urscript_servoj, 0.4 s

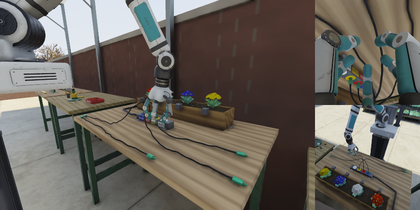R joints 29 40 113 16 35 -142, 468 -181 912, -3 19 -98, -16 97 20, 50, tips 0 -33 147, 31 -10 146, 20 27 147, -19 27 146, -32 -10 147. Torso joints 791. Base. Camera 27 -643 1119, 68 70 -22, 72 -70 -3
servoj([0.5054, 0.7018, 1.9727, 0.2742, 0.6087, -2.4793])
rq_move(174)
set_thumb([0.000, -0.033, 0.147])
set_index([0.031, -0.010, 0.146])
set_middle([0.020, 0.027, 0.147])
set_ring([-0.019, 0.027, 0.146])
set_little([-0.032, -0.010, 0.147])
set_torso([0.791])
set_base([0.000, 0.000, 0.0000])

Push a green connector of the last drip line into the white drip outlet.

servoj([0.6464, 0.6838, 2.1438, 0.1098, 0.3512, -2.3949])
set_index([0.032, -0.010, 0.147])
set_middle([0.019, 0.027, 0.147])
set_ring([-0.020, 0.028, 0.147])
set_base([0.000, 0.000, -0.0001])
